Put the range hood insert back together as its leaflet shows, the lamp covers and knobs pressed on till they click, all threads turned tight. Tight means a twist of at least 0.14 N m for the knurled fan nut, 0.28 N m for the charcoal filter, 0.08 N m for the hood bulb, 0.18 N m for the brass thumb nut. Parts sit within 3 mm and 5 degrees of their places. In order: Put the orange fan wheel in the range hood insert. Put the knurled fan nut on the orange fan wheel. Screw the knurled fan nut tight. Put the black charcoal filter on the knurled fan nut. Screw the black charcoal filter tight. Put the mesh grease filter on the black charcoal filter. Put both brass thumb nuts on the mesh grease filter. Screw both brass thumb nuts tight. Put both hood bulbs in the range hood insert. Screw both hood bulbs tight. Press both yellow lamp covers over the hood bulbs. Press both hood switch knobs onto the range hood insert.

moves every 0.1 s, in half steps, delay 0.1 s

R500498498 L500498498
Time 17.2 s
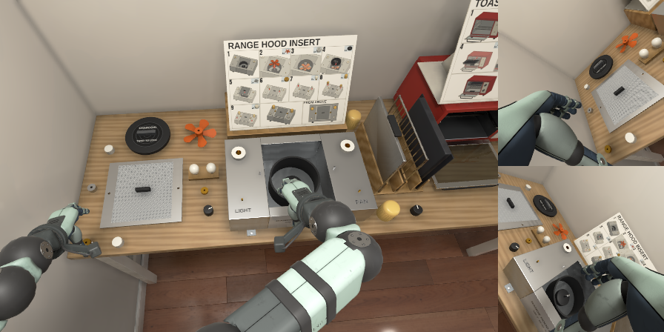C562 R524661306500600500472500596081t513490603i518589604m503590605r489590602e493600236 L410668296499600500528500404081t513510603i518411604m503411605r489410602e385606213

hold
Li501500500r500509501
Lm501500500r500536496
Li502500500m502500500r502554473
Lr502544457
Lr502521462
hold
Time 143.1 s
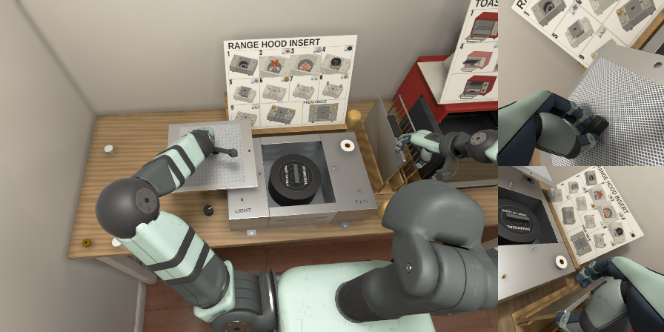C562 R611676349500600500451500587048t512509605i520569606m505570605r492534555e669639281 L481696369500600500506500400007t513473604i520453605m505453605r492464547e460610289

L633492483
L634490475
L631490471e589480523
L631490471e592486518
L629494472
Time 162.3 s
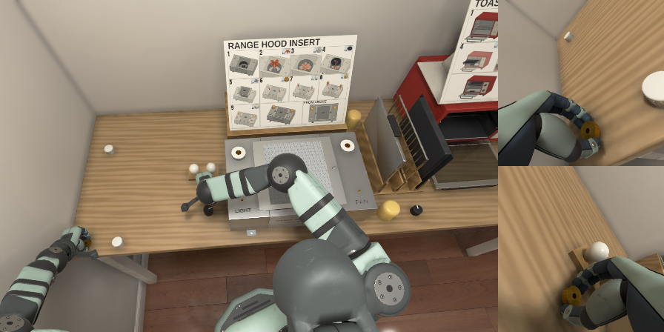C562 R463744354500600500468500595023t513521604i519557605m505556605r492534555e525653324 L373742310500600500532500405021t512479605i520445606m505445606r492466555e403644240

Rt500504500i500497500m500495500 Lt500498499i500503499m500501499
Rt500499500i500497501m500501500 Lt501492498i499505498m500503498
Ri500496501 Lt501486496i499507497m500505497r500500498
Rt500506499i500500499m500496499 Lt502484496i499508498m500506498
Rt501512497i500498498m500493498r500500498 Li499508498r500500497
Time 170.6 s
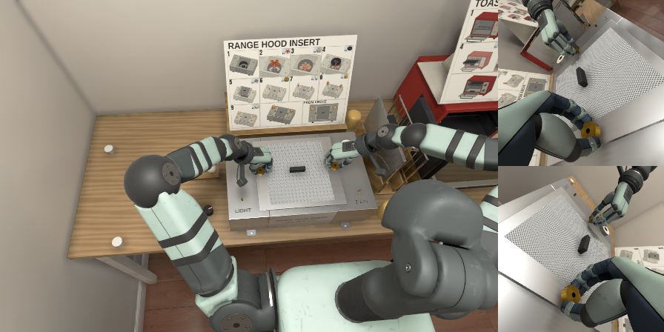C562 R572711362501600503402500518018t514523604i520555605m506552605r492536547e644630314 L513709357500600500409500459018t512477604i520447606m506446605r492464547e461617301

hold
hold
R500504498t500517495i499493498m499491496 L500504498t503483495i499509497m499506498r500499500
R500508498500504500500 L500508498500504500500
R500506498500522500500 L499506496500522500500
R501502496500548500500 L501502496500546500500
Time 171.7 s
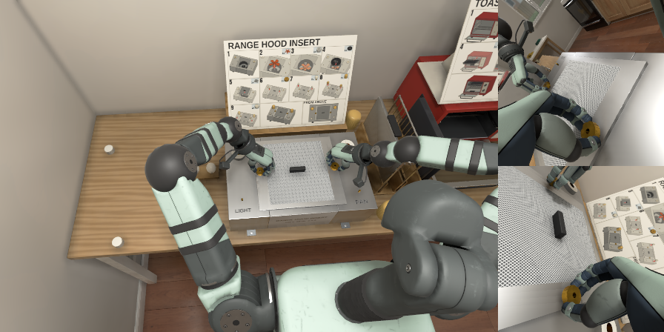C562 R572712361504600501445501583017t513523604i520554605m506552605r492536547e636623315 L513710357500600500407500536018t513477604i520447605m505447605r492464547e472623313

R499500496500596500500 L499502492498598500500
R499498494500598500500 L499502492498600500500
R499498494500606498500 L497502492498606500500
R497498494500604498500 L497500492498602500500
R497498492502586498500 L497500492498584500500
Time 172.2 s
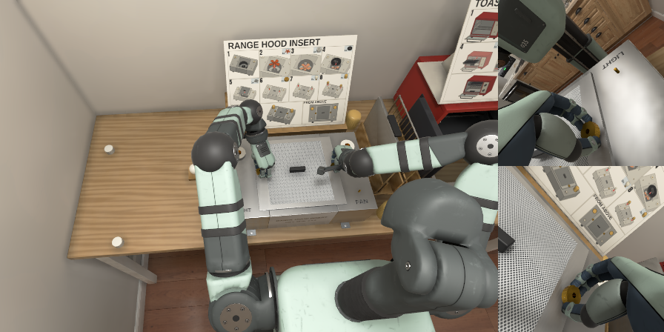C562 R573712361504600496531502595017t513523604i520554605m506552605r492536547e602616319 L513710357500600500471500596018t513478604i520447605m505447605r492464547e493628321

R497498492502560500500e431506499 L497500492500558500500t501483494
R497498494500530500500e461502496 L497500492500530500500
R497498494500510500500
hold
Rt503516495i498492498
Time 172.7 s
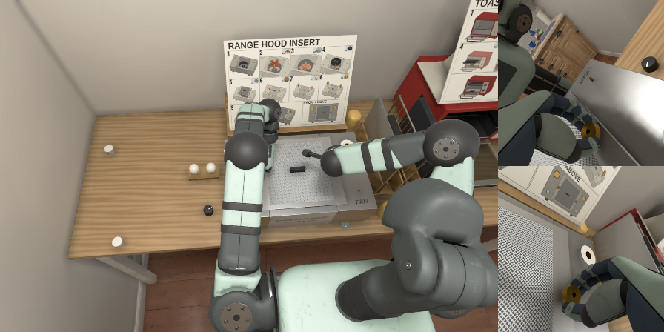C562 R573712361503600496563501578017t513524604i520555605m506553605r492536547e593616319 L513710356500600500506500600018t513478604i520448605m505448605r492464547e501629321

Rt502510498i499495499m499494498 L499500494500502502500t501489498i500505499m500502499
R497500494500504500500t500502500i500499500m500499500e490502500 L499500494500506502500t500498500i500501500m500501500
R497500496500506500500t499500500i501500500m500501500e485500496 L497500494500508500500t500501500i500499500m500499500
Rt499499500i500501500 L497500494
R497500496500502500500m500500499 Lt500500499i500498500m500498500
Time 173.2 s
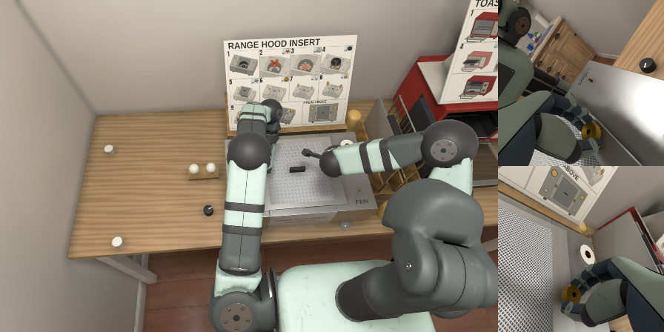C562 R572712361503600496565501576020t513523605i521556605m506555606r492536547e592616318 L513710356500600500510500600021t513481604i520447605m504447605r492464547e502629321

Rt500499500i500500499m500500499
R500500498500492500500t500496500i500503500m500503500 L500500498500492500500t500502500i500496500m500496500
R500498502500470500500t500493500i500508500m500509500r500499503e517488493 L501498504500470500500t500506500i500492500m500491500r500502503
R503498506498444502500m500510500r500499504 L501496506500444500500i500492500r500501504
R503498504499416504500i500504500m500505500r500499505 L500498502500416500500t500503500m501495500r500501504
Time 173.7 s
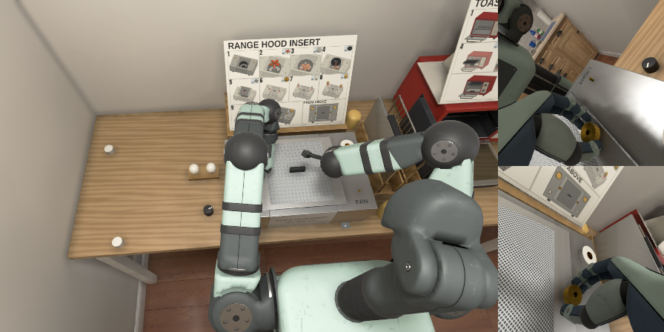C562 R572712361504600496553501585031t513518605i520562605m506561606r492535549e596613316 L513710357500600500495500600032t512485604i520441605m505440605r492465548e496629322

R502498498499400504500i500499500r500499505 L500500498500398500500t500499500m501498500r500501505
R501498496499394504500r500499504e628504488 L502498498500392500500r500501504
R499500496499392504500m500499500e610504477 L501498496502392500500r500501504
R497500496499390504500e585506475 L499498496502392500500e412478453
R497498496499388504500r500500501 L497498494502390498500
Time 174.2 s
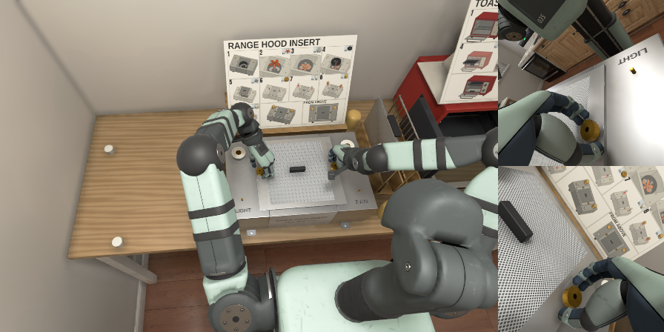C562 R572712361503600496466505594035t512515605i520563605m506564606r492534555e623612311 L513710357500600500417500556036t513485604i520437605m506437605r492466555e472624314

R498496498499388504500 L497498496500390498500
R500500498499388504500 L500498498500390500500
R502500500501388504500 L502498498500390500500
R502500498501388504500 L502498498500388500500
R500498498500390502500 L500498498502390500500
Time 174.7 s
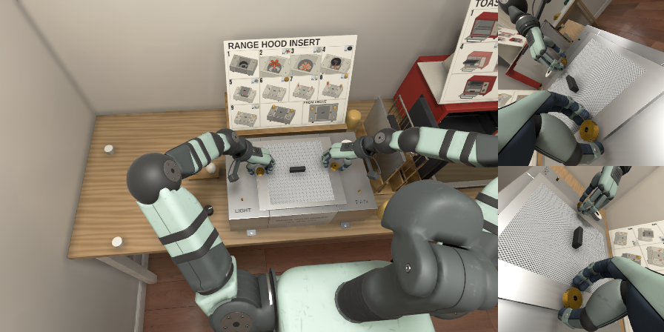C562 R572712361502600498402502521035t512515605i520563605m506563606r492534556e632621315 L513710356500600500408500460036t513485604i520437605m506437605r492466555e460617300

R500498498500390502500 L500498498502390502500
R500500498500392502500 L502498498500392502500e565464502
R502500498498396502500 L504498497500394500500e568480520
R502500498498398500500 L504498499500398500500e578490534
R499500496500402500500 L502498500502402500500
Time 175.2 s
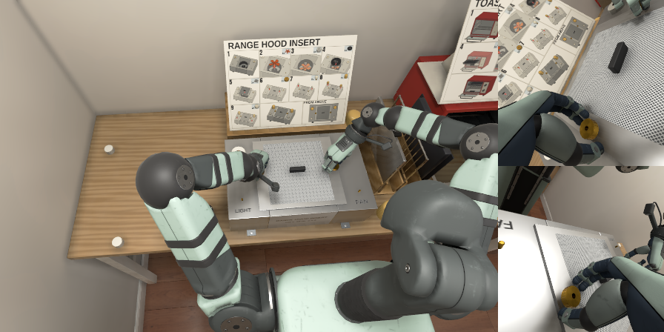C562 R572712361501600499429500430035t512515605i520563605m506563606r492534556e614626326 L513710356500600500482500402036t513485604i520437605m506437605r492466555e474610301

R499500496502400502500 L502500500500398502500
R501500496502396502500 L504500499500392502500
R502498498502408500500 L506498497500406500500
R500500498500430500500 L504498497502428500500
R499500496500460500500 L500500498500458500500
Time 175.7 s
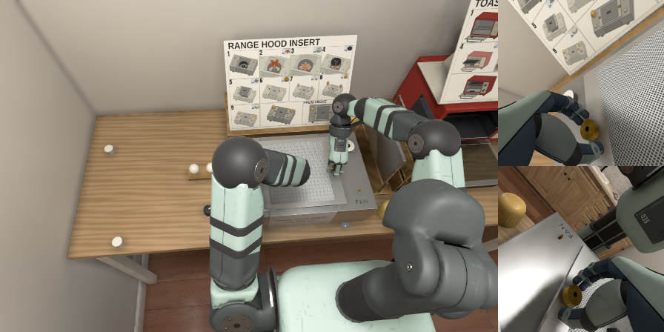C562 R572712361500600500508500400035t512515605i520563605m506563606r492534556e590628328 L513709356500600500563500423036t513485604i520437605m506437605r492466555e503610306

hold
R500498498
hold
Rt500501500i500499500m500498500 Li500502500m500501500
R503498495500504500500t500505500i500495500m500495500 L500498498500502500500t500496500i500505500m500504500
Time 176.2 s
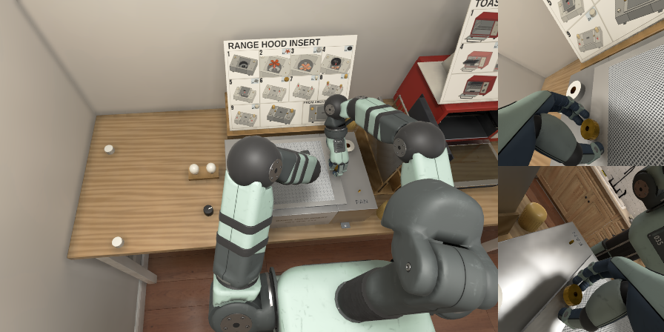C562 R572712361500600500520500402035t512515605i520563605m506563606r492534556e588628327 L513709356500600500572500431036t513485604i520437605m506437605r492466555e504611306

R505496491500506500500m500494500 L500496498500506500500i500505500m500505500e490504504
R505496493500506500500t500505500i500495500m500494500 L500496498500506500500t500496500i500506500m500505500
Rt500505500i500495500m500494500 Lt500497500i500506500m500505500
Rt500500499i500495500m500494500 Lt500497500i500501500m500505500
Rt500499500i500494500m500494500 Lt500497500m499500500
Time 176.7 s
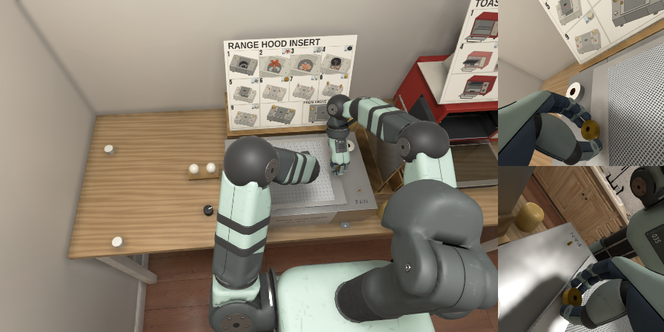C562 R573711361500600500516500401022t512520605i520555605m505555606r492534556e590628327 L513709357499600500570500429025t513481604i520443606m506443605r492466555e503611306

Ri500494500m500499499 Lt500497501m500499500
R501498496502502500500t500502500i499499500m500498499 L501500496500502500500t500497501
R500498498502518500500t501510498i499497499m500495498r500500499 L502500498500518500500t500496500
R500500498500540500500t502515497i499496498m499493498r500500497 L500500498500540500500t500494500
R500500498498568500500i499495498 L499500496500570500500t500494500
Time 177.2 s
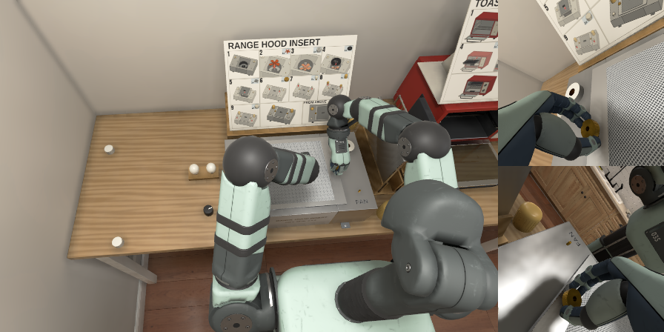C562 R573711361500600501507500400020t512520605i520552606m506553606r492534555e594627327 L513709356499600500564500423022t513476605i520442606m505442606r492466555e500610305

R500498498500594500500t502514497i499494498m499492497 L499500496500594498500t500497499i499503499m500502499
R498498498500606500500r500500498 L497500496502604498500t500492497i499507498m500505498r500500499
R496498499500604500500t502515496i499493498m500491497r500500498 L497500496502604498500t501486495i499510498m500509497r500500497e384506472
R498498498500602502500i499492498r500500498 L498500498500604500500t501484494i499510497m500509497e416504469
R500500498500604502500t501513497i499493498m500493497r500500498e590490468 L500498498500606500500e422518480
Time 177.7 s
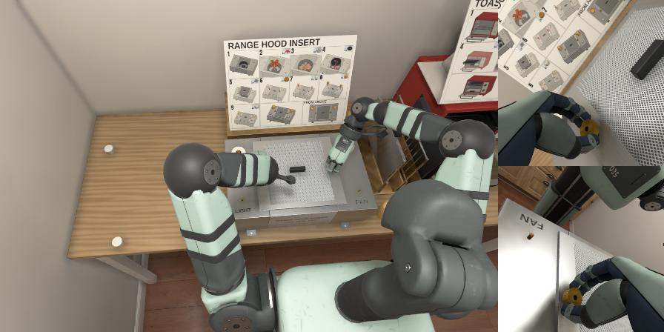C562 R572712361501600500430501429018t512521605i520552605m505552606r492534551e618624324 L513710356500600500484500401018t513474604i520443605m505443605r492466553e474609299

R500500500500604502500r500500498 L500498498502608500500r500500498
R498500500500606500500r500501498 L500498498502610498500t501487496i498507498m500507498r500500498
R498500500500608500500r500501498 L500498500500610498500t501488497i499506499m500506499r500500498
R500500500500608500500t502515496m500492497 L500500500500610500500t501486496i499507499m500506498r500500498
R500500500500608502500t503517495i498493497r500501499e514482474 L500500500502610500500t501484495i499508498m500507497r500500498
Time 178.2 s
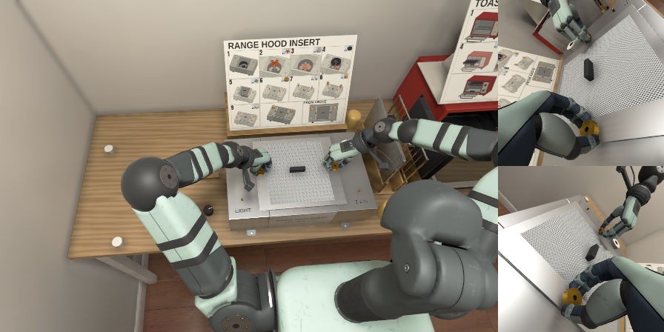C562 R572712361501600500402501518018t511521605i520551605m505552605r492535548e633620313 L513710357501600500409500458018t513475604i520444605m505444605r492466551e461618302

R500502500500610502500t503519494i498492497m500491496r500501499 L500500498500610500500t501483494r500500498
R500502500500606500500 L500500498500608500500r500499498
R500500500500602500500r500501499e424464504 L500500498500604500500i498508498
R500500500500600500500 L500500498500600500500
R502500500500600500500e378472509 L502500498500598500500
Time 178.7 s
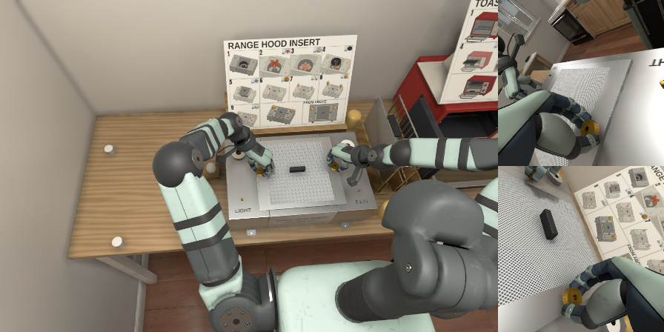C562 R572712361500600499459501591018t511522604i520552605m506552605r492536547e620611311 L513710357501600500414501551018t513474604i520443605m505444605r492465548e475625316

R502500498500600500500 L502498498500600500500t501485495m500507498r499499499
R502500498500604500500t503517495m499491497 L502498498500604500500t501484495
R502498498500602500500 L502498498500602502500t501485495
R502498498502586500500t503518495 L502498498500582502500t500490497i499507498m500505498r500499500
R502498498502560502500 L501498496498556500500
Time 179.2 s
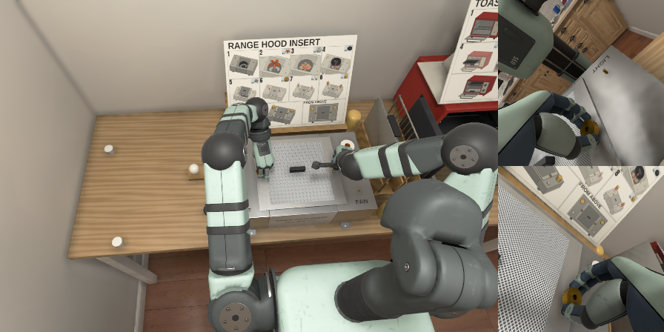C562 R573712362500600499546501589018t512521604i520552605m506552606r492536547e590610311 L513710358500600500488500599018t513474604i520443605m505443605r491464547e497630322

R502498498500530502500t503515496i499493498m499493497 L501498496500528500500t500489497
R500498498500510500500t502513497m499494498
hold
L500498498500500500500
hold
